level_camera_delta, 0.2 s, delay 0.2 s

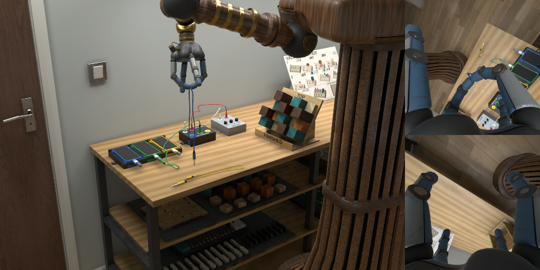R 884 654 2239, 0 100 0, -93 0 -38, 195, tips 0 -110 179, 109 0 179, 0 109 179, -109 0 179. L -53 573 1799, 5 93 -36, -96 -5 -27, 0, tips 0 8 165, 135 0 167, 0 -8 165, -127 0 171. Base. Camera 938, 0 39 92, 100 1 0

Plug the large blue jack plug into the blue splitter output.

R500500500t500500500i500500500m500500500r500500500 L503527514504504499500t500495496i501500500m500507495r500500500 B500500500
